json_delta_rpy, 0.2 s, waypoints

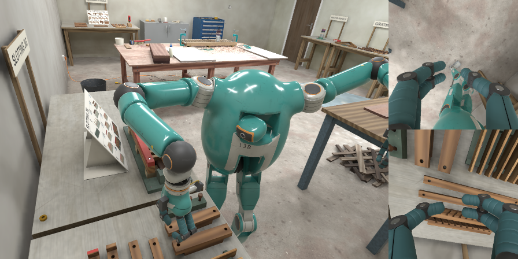R 509 -337 173, 4 -3 -100, 79 61 1, 26, tips 0 -22 129, 12 21 131, -12 21 131. L 259 470 213, 0 0 -100, 76 -65 0, 25, tips 0 22 146, 12 -21 147, -12 -21 146. Base. Camera 911 -355 721, -86 11 -51, 8 99 8

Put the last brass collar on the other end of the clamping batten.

{"right": {"position": {"x": -1.4, "y": -3.6, "z": 0.3}, "thumb": {"thumb_x": 0.0, "thumb_y": 0.1, "thumb_z": 0.7}, "index": {"index_x": 0.0, "index_y": 0.1, "index_z": -0.1}, "middle": {"middle_x": 0.0, "middle_y": -0.1, "middle_z": 0.0}}, "left": {"position": {"x": -0.5, "y": 0.0, "z": 0.5}, "thumb": {"thumb_x": 0.0, "thumb_y": -0.1, "thumb_z": -0.4}, "index": {"index_x": 0.0, "index_y": 0.1, "index_z": 0.1}, "middle": {"middle_x": 0.0, "middle_y": 0.5, "middle_z": -0.1}}}
